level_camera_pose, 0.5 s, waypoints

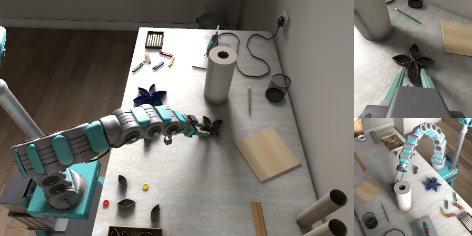R 106 853 568, 61 72 33, 48 0 -88, 38. Camera 895, 0 81 59, 100 0 0
R527713392561572533548500412038

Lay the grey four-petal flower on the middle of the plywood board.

R527713392561572532547500412031
